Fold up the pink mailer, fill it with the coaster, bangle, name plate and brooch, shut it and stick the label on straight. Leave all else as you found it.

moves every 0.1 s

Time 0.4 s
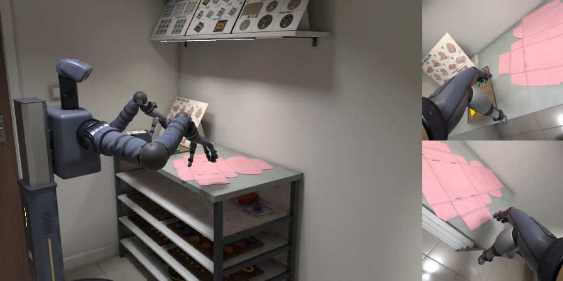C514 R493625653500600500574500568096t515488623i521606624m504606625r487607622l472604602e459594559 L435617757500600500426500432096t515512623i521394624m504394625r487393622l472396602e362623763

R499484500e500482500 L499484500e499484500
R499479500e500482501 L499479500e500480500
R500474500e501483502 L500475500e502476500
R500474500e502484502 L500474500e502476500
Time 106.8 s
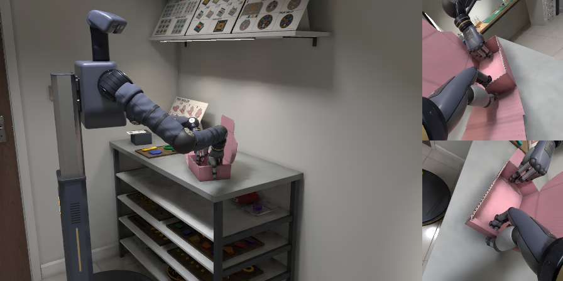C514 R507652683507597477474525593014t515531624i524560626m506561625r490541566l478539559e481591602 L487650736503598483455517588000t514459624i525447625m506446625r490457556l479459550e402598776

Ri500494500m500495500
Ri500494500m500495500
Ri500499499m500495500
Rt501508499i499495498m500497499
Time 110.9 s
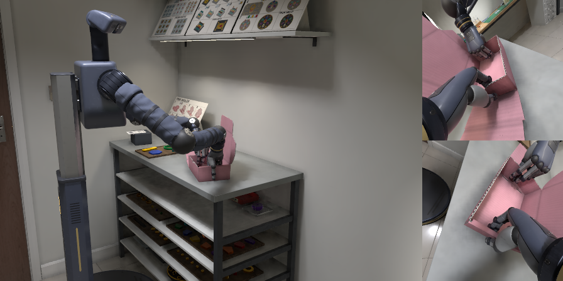C514 R506653682507596473478528593005t516531624i525550624m508551622r490544557l478542551e480592602 L488650733502598483455516588000t512459624i524448625m506446626r490457556l479459550e403599774

R500506496499500501500t500498500i501502500m501502500 L499509497
R501504496500500501500t500501500i501500500m500501500
R501501496501500501500t501500500i501502500m500502500
R501497496501500501500t500496500i501509501m501508501r500499501l500499501
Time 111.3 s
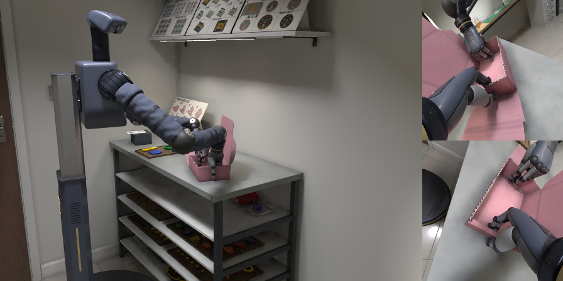C514 R506653682506596474478527594008t516529624i526551624m508553623r490544557l478542551e480592601 L488650733502598483455516588000t512459624i523448626m505445626r490457556l479459550e403599774

R501492497502500500500i500513501m500510502r500499502l501498503 Lt507481492m501512494
R502488498503500500500t499498500i499513501m499508502r500498505l500498505 Lt505481492i498510495m501511494
R502487498506500502500t500503500i498506500r500496507
R502488498510500503500t500503500i498500500m498502501r500497508l500499506
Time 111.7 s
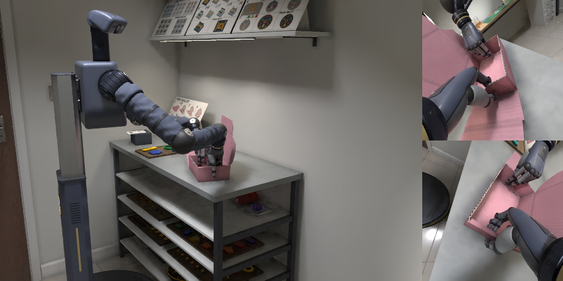C514 R506648681505598479477522595023t515526624i525565625m507563624r490541562l478539555e480590597 L489650733502598483455516588000t512459624i523448625m507446626r490457556l478459550e403599774

R502492497514500503500t500507499i498496500m499499500r500499504l501500504
R502496497516500504500t500511498i499494499m499496499r500501499l501500500
R502498498510500502500t501515496i499492498m500493498r500500497
Rt501511497i499495498m500495498r500500497l501500497
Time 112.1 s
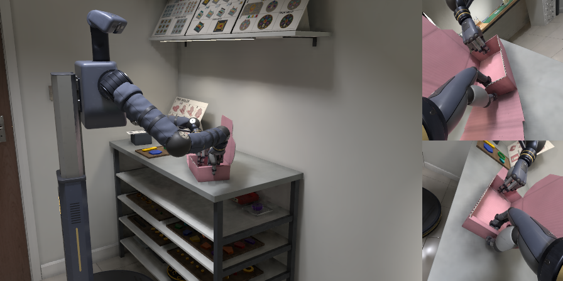C514 R507646680501600498477503597009t515535623i523559624m506559624r490540564l479539557e476591590 L489650732502598483455516588000t512459624i523448625m508446626r490457556l478459550e403599774

R500501502501500500500t500495501i501505501m500504501r500500502l500500502
R500501503t499493502i501507502m500506502r500500502l500500502
Rt499493502
Ri500501501m500502501l500500501
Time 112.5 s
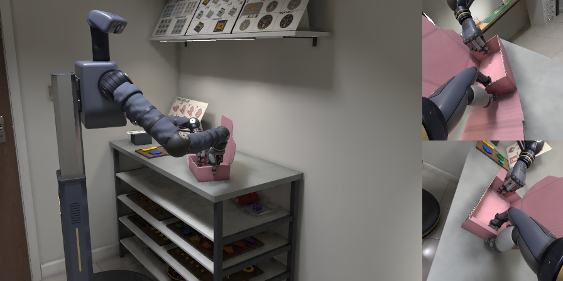C514 R506646680501600499477501597019t515530624i524564625m506563625r490540566l479539559e476591590 L489650732502598483455516588000t512459624i523448625m508446626r490457556l478459550e403599774

Rt500500501
Rt500502500i500499500 Lt506481492i499510496
R500500500
hold
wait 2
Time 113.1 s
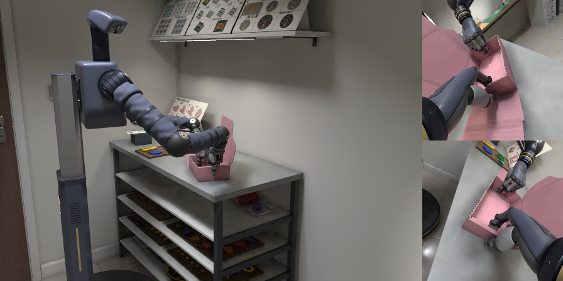C514 R506645680501600499477502597018t515530625i524563626m506564626r490540566l479539559e476591590 L489650733502598483455516588000t513459624i525448625m508446626r490457556l479459550e403599774

R500503498502501501500t500507500i500494500m500495500
R499504496503501501500
R500505497502501501500t500507500i500494500m500494500 Lt506481493i497509497m498512494
R500507499t501501499i500493499m500494499
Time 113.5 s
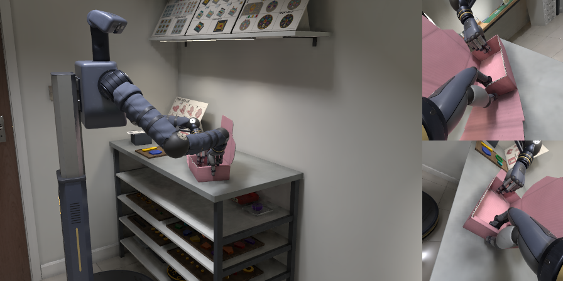C514 R506646679500600502478498598009t514535625i524558626m506559626r490540565l479539559e475591588 L489650733502598483455516588000t513459624i525448625m508446626r490457556l478459550e403599774

R500510499i500493500m500494500
R501513499t501505499i500498500m500499500 Lt507481492
R501515497t501513497i499498498m500499499r500500501
R501517496t502519495i498495497m500496497r500501500l501500497
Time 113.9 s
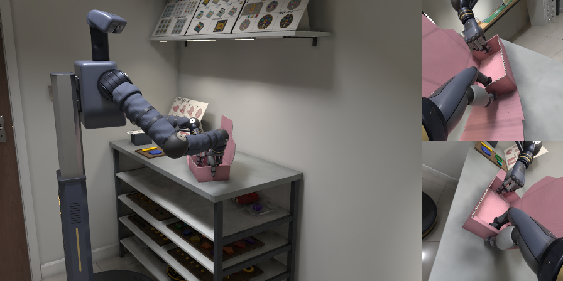C514 R506647680501600503478498597007t515533625i524554626m506556625r490540562l479539559e474592588 L488650733502598483455516588000t513459624i525448626m508446626r490457556l478459550e403599774

R501520495t502523492i498492496m499493496r500501498e499502501
R501521495i498493497r500501498
R501521495r500500498l501501498 L499509498
Rr500500499l501501498
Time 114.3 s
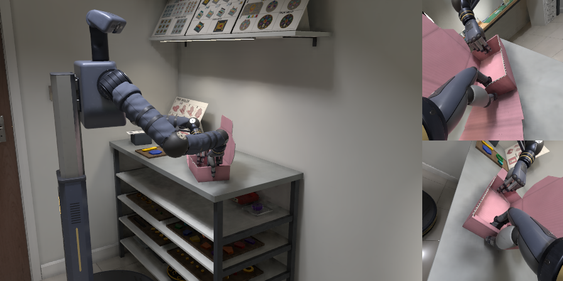C514 R506648680502600502477498597004t515534625i523553624m505553624r490545558l479539556e475591589 L488650733502598483455516588000t513459624i525448626m508446626r490457556l478459550e403599774

Rm500496498r500499499l500500498
Rl500500498
Lt508481492i496510496
Rl500501498
R501517494t502526491i499493497m500495498 Lt509479491i497511495m497513493
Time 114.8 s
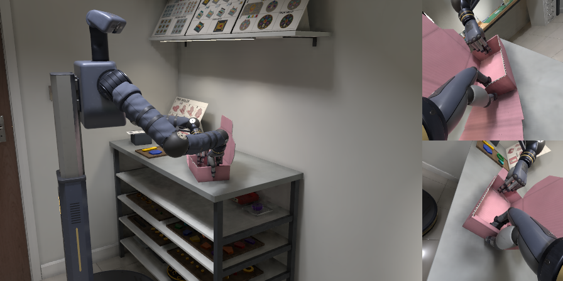C514 R506648680502600501477499597004t515533625i523552624m506553623r490545558l479540553e475592589 L488650733502598483455516588000t513459624i523447626m508446626r490457556l478459550e403599774

R500510495t503528490i498492497m500494498r500499499l500501498 L499508498m497514493
R500502496t503528489m500494497 Lt509478491i497511495m498513493
R502501499501499503500l500501499 L497507499500499503500t509478490m501512494
R504501503501497502500i498489495m499491495r500499499 L495507501499496502500
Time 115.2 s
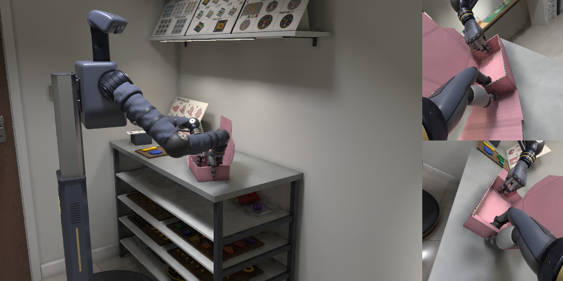C514 R506648679500600501475499597004t515535625i523554625m506554624r490545557l478541551e475591589 L488650733502598483453516587000t513459624i523448625m506446626r490457556l478459550e402599775

R507501507501495501500 L493507502499494502500
R508501511501493501500 L492507504500493503500m499513493e489500507
R509501512500493501500 L492507504500493503500
R508501513500493501500 L492507504499493502500
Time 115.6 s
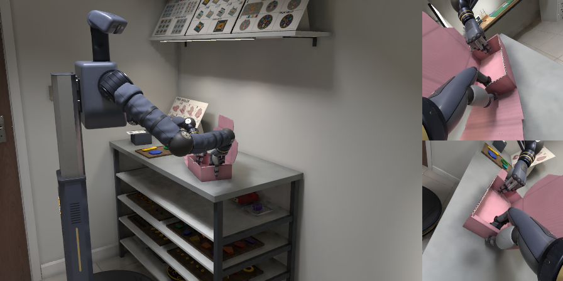C514 R510648683500600501466499594004t515534625i523553625m506554624r490544556l478541551e478592595 L486650734504598483444516582000t514459624i523447626m509446626r490456556l478459550e397599777

R507501510501494500500 L493507503499494502500i498512495m497514492
R504501507501496500500 L494507501499496503500
hold
R501501503500500501500
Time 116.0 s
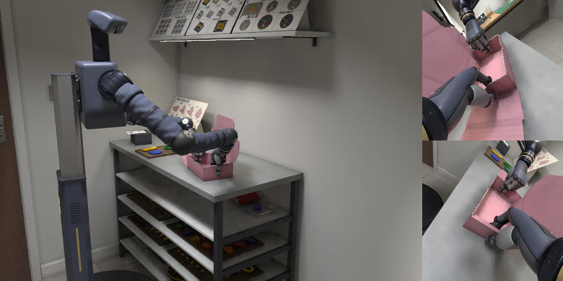C514 R511648685500600501461499592004t515534625i523553625m506554624r490544556l478541551e479592599 L485650735505598483440517578000t514459624i525448625m509446625r490456556l478459550e394599779

hold
hold
R500498499500501500500t501514496i499495498m500496498 L497503499t504489496i498505498m497508496
R499494497499502500500t500501500i500500501m500499500 L497498499t500501500i500501500m500501500l500500501
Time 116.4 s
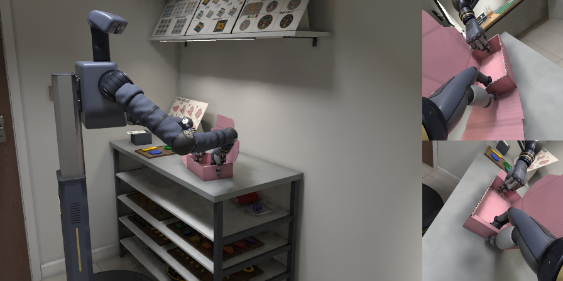C514 R511647684500600501462499592005t515534625i524554625m506554624r490544556l478541551e480592599 L485650735504598483440516578000t514460624i525447626m509446626r490456556l478459550e394599779

R500487497t500498500i500501500m500501500 L498496499t500501500i500499500m501499500l501500500
R500480499t500499500 L499496499l500500499
R499469501500501500500t500499499i500501499m500501499 L500497500t500500499i500499499m500498499
R497462506500502500500t500501500i500500499m500499500 L500497500500501500500t500499500i500501500m500500499
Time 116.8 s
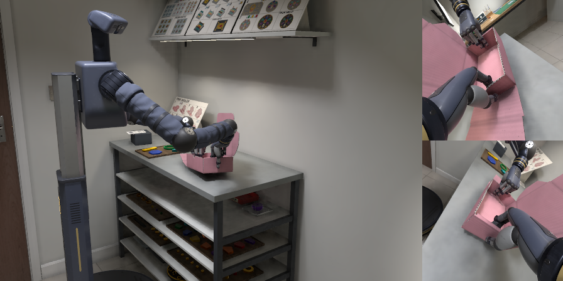C514 R511636685500600500464500593009t515532625i524555625m506556624r490544556l478541551e481589596 L484649735502598482440516579002t514462624i525445626m510445625r490457556l478459550e394599779

R492469519500505500500t500493499i500509500m500508500r500499502l500499501 L500493501502502499500t500508500i500490500m500491500r500501502l500500502
R488482530500509500500t500497499i500506500l501498503 L500487501504503499500t501507500i499493499m499495500l500501503
R486498535500510501500t501497499i500507501m500509501r500497504l501498505 L501478501506505498500t501514500i499486499m499488500r500502506l501502507
R487512532500509500500t501501499m500503501r500496504e500508519 L501471501508507497500t501504500i499498500m498498500r500501503l501501504
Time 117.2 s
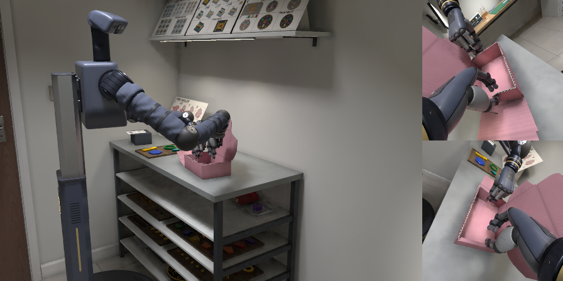C514 R505631697500600500476500597021t515528624i524562625m506565625r490541560l479539555e483588602 L484641735504599489446511583022t515472624i525434625m509435625r490458560l478460554e395596781

R491529521500506500500r500497504e496511513 L499471505507505498500t500509500i499492500m498491500r500502506
R496541508t500501500i500501500r500499503l500500502 L497475509505502499500t500504500i499497500m498496500r500501505l500500502
R498543502i500501500m501499500 L496482514502498500500t500510500i500490500m499489500
R500538500r500500502l500500502 L494489520500495500500t500502500i500497500m499497500
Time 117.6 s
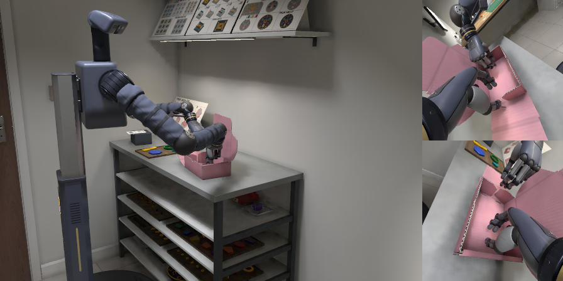C514 R504647701499600500479500598020t515529624i524564625m506564625r490540563l478539557e480594606 L483631741506600496446507584037t515480624i524427625m507427625r490460565l478460557e395591786

R500529500r500500502 L492493524498493500500t500508500i500492500m500492500r500500501l500500502
R499519500l501500502 L491494526498492500500t500503500i500497500m500497500
R499512500r500501501 L489497529498493500500t500508500i500492500m500493500
R499511499r500501501 L487501531498493500500t500503500i500497500m500497500l501500501
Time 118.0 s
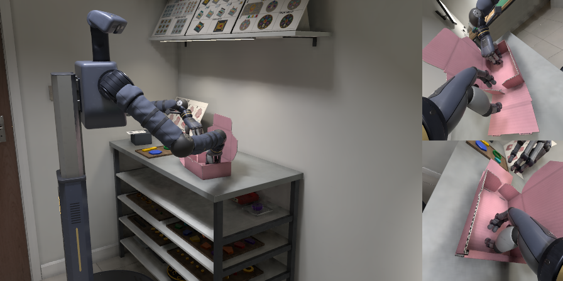C514 R504653701500600500479500598021t515528624i524564625m507564625r490540565l479539559e478596608 L478629752507600493437509577050t515486624i524421625m507421625r490460566l478460559e387588790

Rt499502500 L485504535498494500500t500507500i500493500m500494500
L484506537498495499500t500503500i500497500m500497500
L483507538498495499500t500506500i500494500m500494500
R500511498 L484507536498495499500
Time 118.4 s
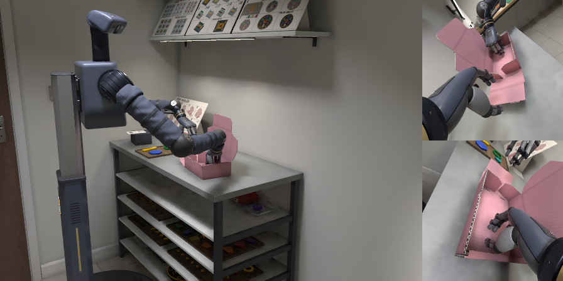C514 R504653702500600500479500598021t515528624i524564625m507564625r490540566l479539559e478597608 L470631768509599491431513571061t514491624i524415625m507415625r490460566l479460559e374586794

Rt499503500 L488505528499496499500m500497500
L493503519e489493504
L498502510500499500500e495494503
Rt499503500
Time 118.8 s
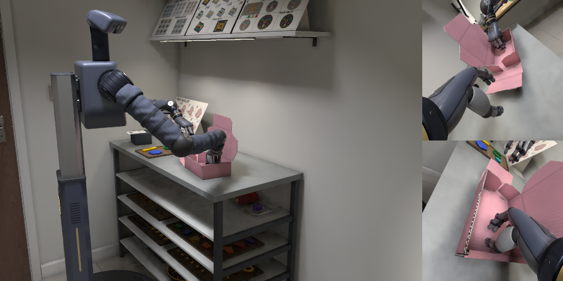C514 R504653701500600500479500598021t515528624i524564625m507564625r490540566l479539559e478596608 L467632775511599490429514569064t514493624i524413625m507414625r490460566l479460559e369583796

hold
Rt499503500
L501503502t501501500i500499500m500499500
Rt499504500 L494513508500498500500
L487524515500495500500t500502500i500498500m500498500
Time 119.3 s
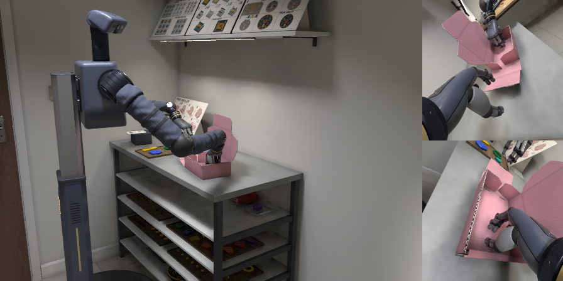C514 R504653701500600500479500598020t516529625i524565625m507564625r490540566l479539559e478596608 L464636777511599491427514567066t515494624i524413625m507413625r490460566l479460559e367583795

L484531516500495501500t500502500
Rt498503500 L485534514500496501500t500502500i500498500m500498500
L494532507
L502525497500500500500
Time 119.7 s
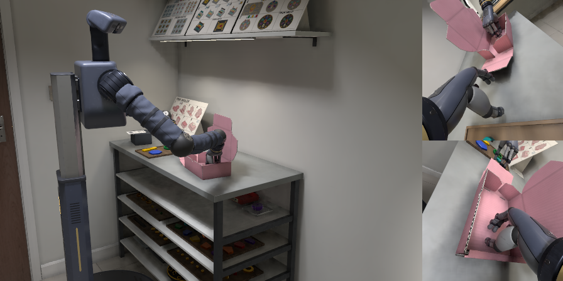C514 R504653701500600500479501598020t515529625i524564625m507564625r490540566l479539559e478596608 L459649781511599491424514564070t515495624i524411625m507411625r490460566l479460559e362586793

L507510488497501497500
L510496484494500493500
L511489481492501492500
Rt498503499 L512488479493503493500t500499500i500501500m500501500
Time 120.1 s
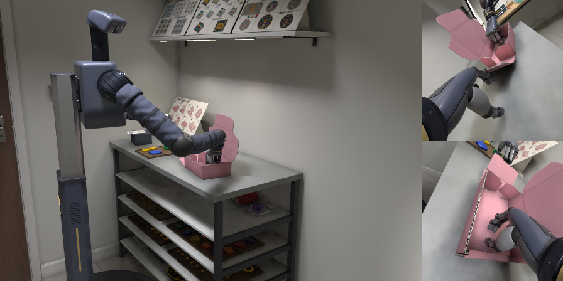C514 R504653701500600499479501598020t515529625i524564625m507564625r490540566l479539559e478596608 L463647774521596482427527563069t515495624i524411625m506412625r490460566l479460559e362590791

L515486478493505492500m500500501
L516485478491508492500t500497500i500503500m500501500
L514487483492509493500t500494500m500501499
L512490488493507494500t500489500i499505500m500504499r500500497l500500498
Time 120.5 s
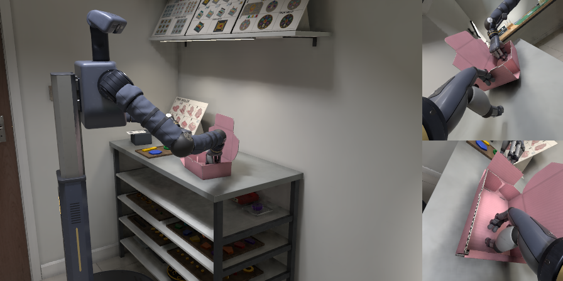C514 R504653701500600500479500598020t515529624i524564625m507564625r490540566l479539559e478596608 L469640765529591469438542566061t515491624i524414625m506416625r490460566l479460559e366594788

L510492490494507495500t499500500i500501500m500498500r499500500l500501500
Rt498504499 L510492489494507495500t500501500i500501500m501499501r500500501
L515491483492509494500m501497501
L519491477490511493500t500499500i501500500m501500500l500500501e527510489
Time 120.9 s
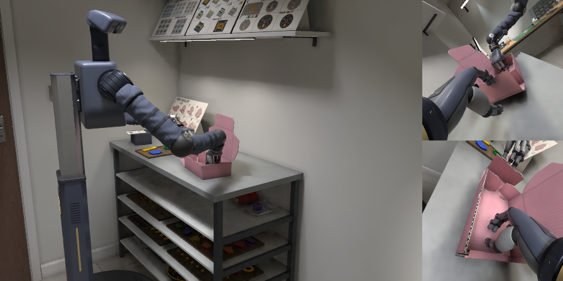C514 R504653701500600500479500598020t515529624i524564625m507564625r490540566l479539559e478596608 L474636758532583455452555568058t515490624i523419625m507415626r490460566l479461559e372598784

L521493473489511494500t500494500i500501500m500503499r500500499l500499500e530510487
L520496472490510495500t501489499i500504500m499506499r500500497l500499498e530510485
L518499473494506496500t501480497i499509499m499510498l501500497
R500511499500500500500 L515501475497502498500t501484498m500507499r500500497l501500497
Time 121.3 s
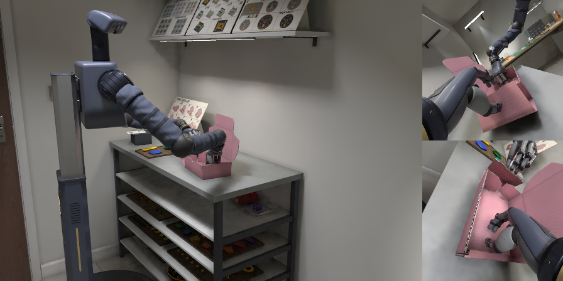C514 R504653701500600500479500598020t515529624i524564625m507564625r490540566l479539559e478596608 L482633746532575442464566566040t515479623i523425625m506423624r490460564l479461557e384603779

Rt498505499 L513504477501500501500t500486498i500507499m500507499r500500497l501500498
L511508481505500503500t500495500i500505500m500505500r500500497l500500498
Rt498505500 L509508487508500504500t499509502i501498501m500499502r500499503l500500502
Rt498505500 L506507493509499505500t499515503
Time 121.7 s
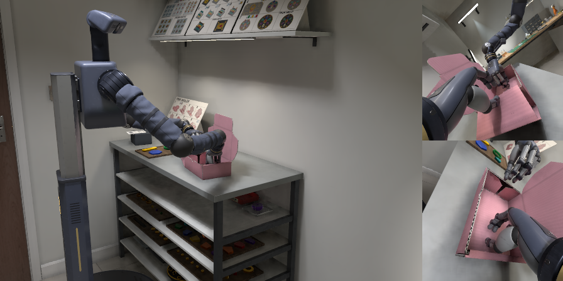C514 R504653701501600500479500598020t515529624i524564625m507564625r490540566l479539559e478597608 L485635738529581448462559571028t517470622i524428625m506427625r491460563l479461557e388603777

L504508495510500506500t498518503
L504511495510500506500i500501500m500501500r499500502l500500502
Rt499505499 L504514496510500506500t498518503
L504516497510500506500t498519503r500501501
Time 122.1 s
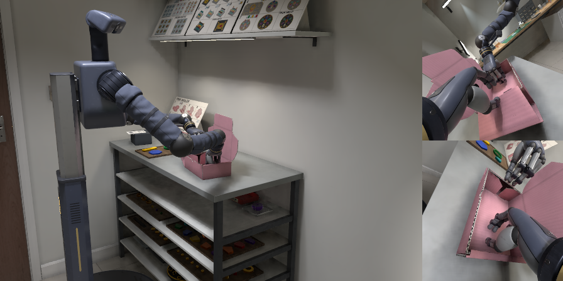C514 R503653701501600500479500598019t514530625i524564625m507564625r490540566l479539559e478596608 L486635737522590462458544579030t517472622i524427625m506426625r490459566l479461559e390599780

L503517498510500506500t497520503
L502519498510500507500t497510503i500504500m500504500
Rt500504499 L502521498510500507500t498504502i500505500m500505500e507494502
L502522499509500506500t498503502m500505500
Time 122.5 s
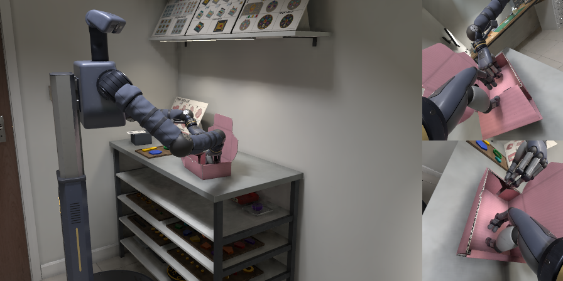C514 R503653701501600500479500598019t514530624i524564625m507564625r490540566l479539559e478596608 L486636737514596476454527584022t517468622i524431625m506431625r490460566l479461559e394595782

L501523499507500505500t498503502i500505500m500505500
L501524498506500504500i500505500m500505500
L501525498504500503500t497506503i500505500m500505500
Rt501504499 L501526498502501503500t497507503i500505500m500505500
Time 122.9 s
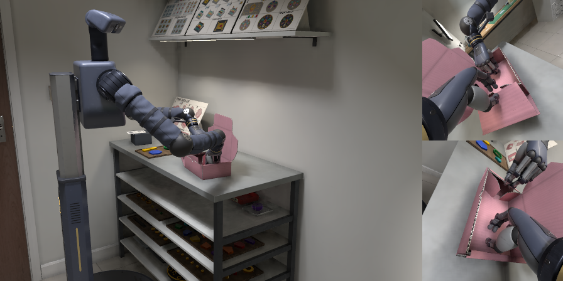C514 R503653701501600500479500598020t514529624i523564625m507564625r490540566l479539559e478596608 L486637738510598485453518586010t518462620i524437625m506437625r490460566l479461559e397593783

L500528499501501503500i500505500m500505500
Ri501500501 L500529499501500502500t497508504i500505500m500505500
Rt502505500 L500529498502500502500i500505500m500505500
Rt502505500i501501501 L502520499501500501500t498505503i500505500m500505500
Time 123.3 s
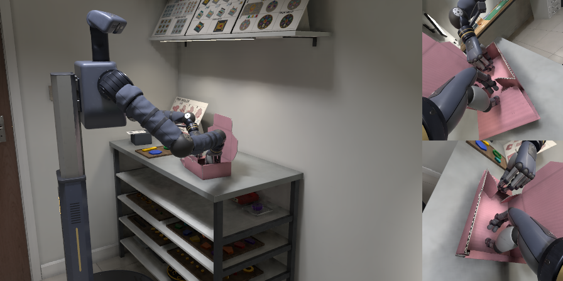C514 R504653701500600500479500598020t515529624i525563626m507564625r490540566l479539559e478597608 L486645737507599488453514587011t515469624i524443625m506443625r490460566l479461559e397594782

L502506502501500501500t500498501i500505500m500505500
L500505502501500501500t500495500i500505500m500505500
R499512500i499502500 L501504502501499500500t500495500i500504500m500505500
Lt500495500
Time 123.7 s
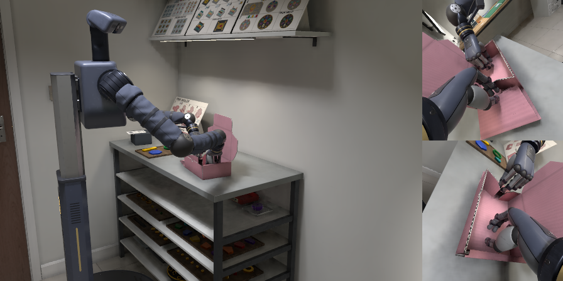C514 R504653701501600500479500598020t515529625i524564626m507564625r490540566l479539559e478596608 L485645738506599490452512587003t515466625i524448626m506449626r490460566l479461559e397594782

Lt500494500
R500512499 L502503500t500494500i500501500
L502502501t500493500
Rt500504499 L499499506499500500500t501491497i499503498m500502498
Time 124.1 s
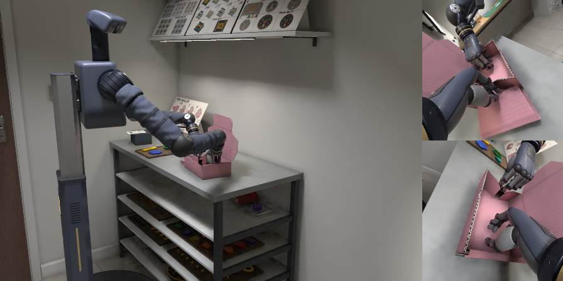C514 R504653701501600500479500598020t515529625i524564625m507564625r490540566l479539559e478596608 L485645738506599489452512587000t515461625i524450626m506450626r490460566l479461559e397594782

L497496512498498499500t502482493i498508497m499507496r500500498l500500498
L494493517495496498500t503475488i496512495m499511493r500500497
L492491520493494496500t504471485i495516493m498517491l501500497
L490490523491492495500t504471484i495517492r500500497
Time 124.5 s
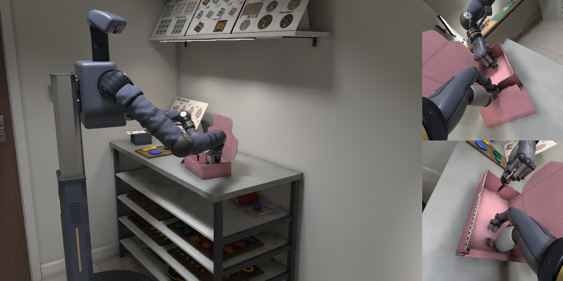C514 R504653701501600500479500598020t515530624i524565625m507564625r490540566l479539559e478596608 L482640744513597482447522582000t515455623i523451625m506450625r490460563l479461557e390594785

L488491526491491495500t504477489i496514494m499514493r500500497l501499498
L486494530491491495500t503483492i497511495m498512494r500500497l500500498
L484498533491491494500t502489495i496507497m499510495r500500497l500500498
L483505535490491494500t501495498i497502499m499507497r500499498l500499498
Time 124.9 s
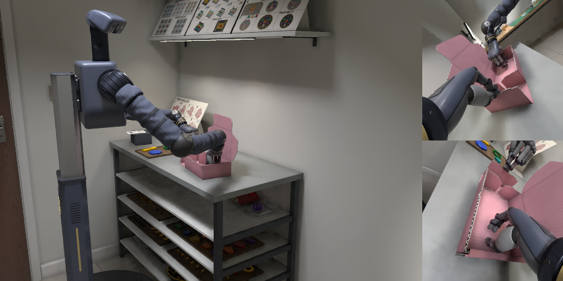C514 R504653701501600500479500598020t515529624i524564625m507564625r490540566l479539559e478596608 L476635756527592471440539570000t516455623i524452625m508451625r491460560l479460554e375594788

L482512534490491493500t499501501i498499500m498501499r499499500l500499500e468505498
Rt499504499i500501500 L484520533490492492500t501496499i498504498m499506498r499499501l500500502e473509493
L486523529491493492500t501494498i498503499m499504498r500499502
L493517517494496495500t501493497i498504498
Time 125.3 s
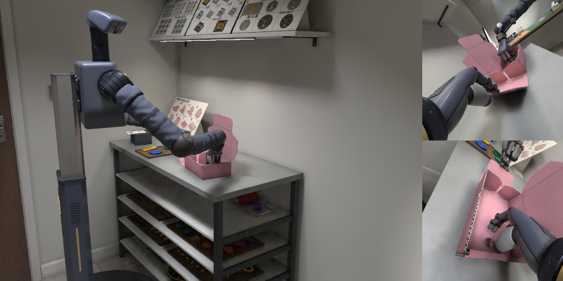C514 R504653701501600500479500598020t515529624i524564625m507564625r490540566l479539559e478597608 L469642769541583463439555556000t515455623i524450625m506450626r490459561l479460555e363597785

L499507506t501494498i499506498m499507497
Lt501497499i499505498m500506498
hold
Lt501500500i499501499m500500498r500501501l500500501
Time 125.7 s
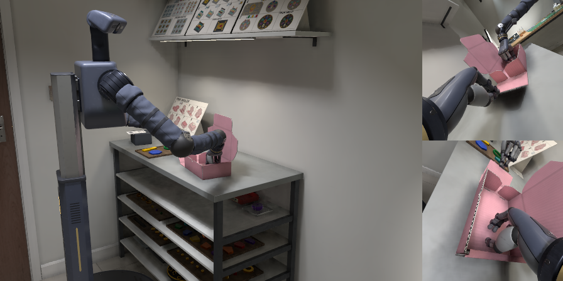C514 R504653701501600500479500598020t515529624i524564625m507564625r490540566l479539559e478596608 L468642769542583462439556556000t515457623i524453625m506452626r490459562l479460556e363598784

Rt499504500 Lt501499500i500499500r500501502l500500502
Lt500501500i500497500m500499499
Lt500499500
Lt500499499m500501500l501500500
Ri500500501 Li501496501r500500499l501500499
L502501502500501500500t500501500m499499500
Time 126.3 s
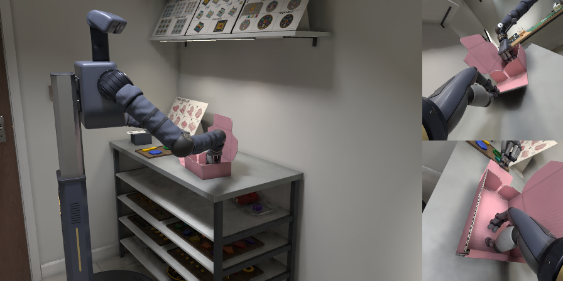C514 R504653701501600500479500598020t515530624i524565625m507564625r490540566l479539559e478596608 L468642769542583462439556556000t514457623i523452625m506449625r490460563l479460557e363598784

L502500503500503501500t500503500i501495500m499497500r500500501l500501501
L502500503500504501500t500510501i502490501m500490501l500500502
L501499504501505500500t499506501i502492501m500495501r500500502l500500502
L500499504501505501500t500511501i501489501m500490501r500500502l500500502
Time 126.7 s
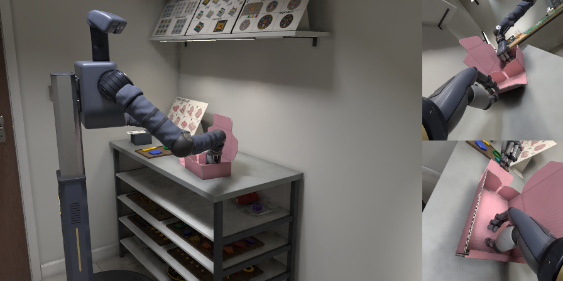C514 R504653701501600500479500598020t515529625i524564626m507564625r490540566l479539559e478596608 L468642770539583461442556560006t514463624i525443626m505442626r491460564l479460559e365598785

L501499505500505501500t500503501i499496500m500497500
Ri500502500 L501499505500506501500t501508500i499493499m501492499
Rt499505499 L501499504500506501500t501501500i499499499m501499499
L501499504501505501500t501507500i500493500m500494500
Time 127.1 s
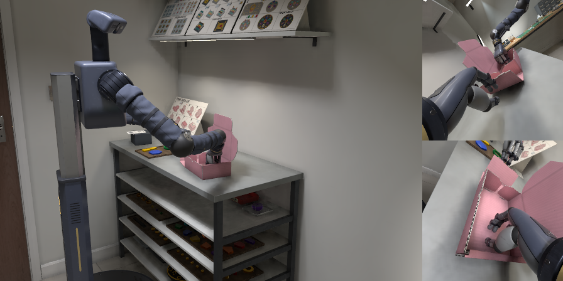C514 R504653701501600500479500598020t515529624i524564625m507564625r490540566l479539559e478596608 L467641772535584458447555565019t514470624i524436626m506436626r491460566l479461560e369597786

L501499504501505501500t501502500i499498500m500499500
L501500505500505501500t500507500i499494500m500494500
L501499505500506500500t500501500i499499499m500499499
L501499504500505500500t500504500i500496500m500495500
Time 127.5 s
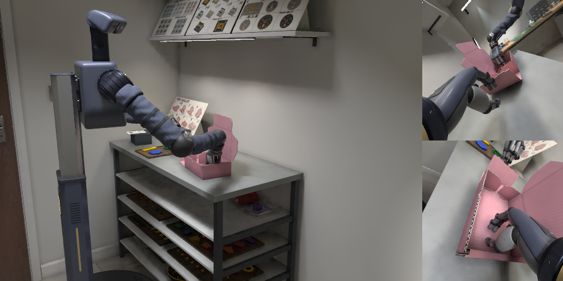C514 R504653701501600500479500598020t515530624i524564625m507564625r490540566l479539559e478596608 L467640773531584456452554569029t515475624i523431625m506432625r491460566l479461560e373596787

L501500503501504501500t500503500
Rt498504499
Li500499500
hold
hold
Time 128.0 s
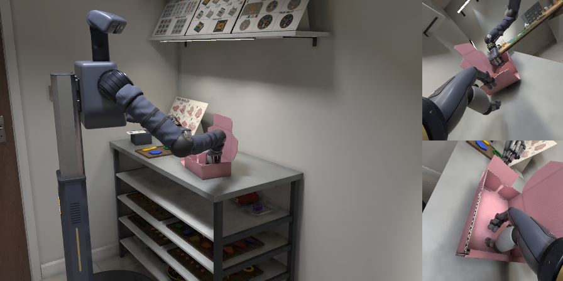C514 R504653701501600500479500598020t515529624i524564625m507564625r490540566l479539559e478596608 L466640774529585456454553572034t515478624i524429626m506429626r491460566l479461560e374595787

L507490494504501503500
L511480485508501505500t500499500i500501500m500501500
L515482476511501507500t501495499i500503499m500503499r499500499l500500499
L517490472511501507500t500497500i500504500m500504500r499500500l500500499e511490506
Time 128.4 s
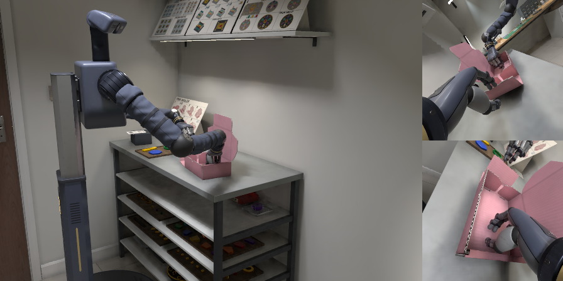C514 R504653701501600500479500598020t515529624i523564625m507564625r490540566l479539559e478596608 L470633768522591465452541577032t515477624i524430625m506430625r490460566l479461560e375592790

L514506478507501505500t500497500i500502500m500502500
Ri501501500 L509520486t501493499i500503500m500503499r500500498l500500498
L505521493t500501500i500501500m500501500r500500501l500500501
L503513497t500495499i500504499m500504499r501500500l501500500
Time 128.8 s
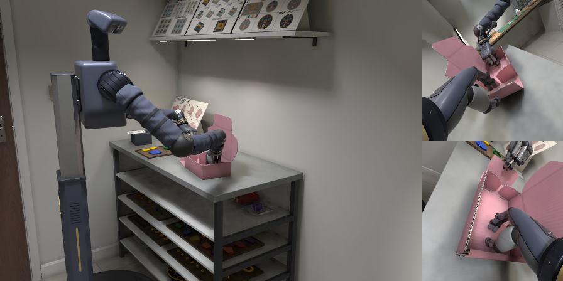C514 R504653701501600500479500598020t515529624i524565625m507564625r490540566l479539559e478596608 L474638760518594471451534580023t515471623i524433625m506433625r490460565l478461558e379593788

L503506500t500502501i500501500m500500501r500500502l501500501
Lt500496500i500502500m500501500r500499500
Lt500503501i500498501m500499501r500500501
Lt500498500i500503500m500504500
